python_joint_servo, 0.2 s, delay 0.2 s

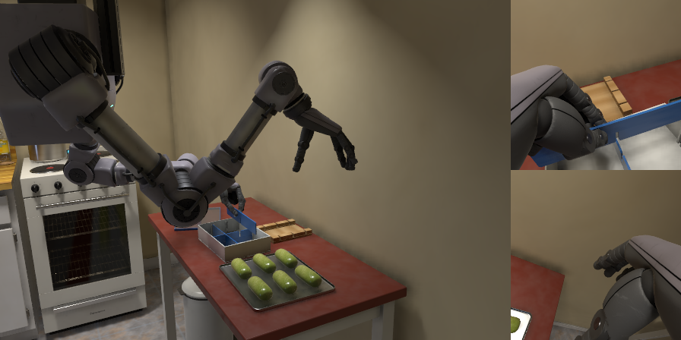R joints 30 -15 114 164 107 173, 549 -84 337, 0 -1 -100, 100 1 0, 96, tips 15 -12 123, 26 105 124, 5 106 125, -16 106 122, -40 102 103. L joints -25 25 118 19 -40 39, 402 325 100, 26 -39 -89, -94 -32 -13, 0, tips 15 -41 124, 21 -53 126, 5 -53 124, -12 -42 56, -28 -40 50. Torso joints 676. Base. Camera 238 -982 553, 17 96 -23, 98 -18 -2
right.servo_j([0.528, -0.265, 1.997, 2.862, 1.862, 3.011])
right.gripper.move(0.096)
right.move_thumb(0.015, -0.012, 0.123)
right.move_index(0.026, 0.105, 0.124)
right.move_middle(0.005, 0.106, 0.125)
right.move_ring(-0.016, 0.106, 0.122)
right.move_little(-0.040, 0.102, 0.103)
left.servo_j([-0.442, 0.438, 2.064, 0.330, -0.690, 0.689])
left.gripper.move(0.000)
left.move_thumb(0.015, -0.041, 0.124)
left.move_index(0.021, -0.053, 0.126)
left.move_middle(0.005, -0.053, 0.124)
left.move_ring(-0.012, -0.042, 0.056)
left.move_little(-0.028, -0.040, 0.050)
torso.move(0.676)
base.move(0.000, 0.000, 0.000)

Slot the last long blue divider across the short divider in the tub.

right.servo_j([0.528, -0.266, 1.998, 2.860, 1.860, 3.010])
left.servo_j([-0.456, 0.429, 2.061, 0.329, -0.682, 0.683])
left.move_thumb(0.018, -0.065, 0.113)
left.move_index(0.020, -0.039, 0.119)
left.move_middle(0.005, -0.043, 0.119)
left.move_little(-0.027, -0.040, 0.051)
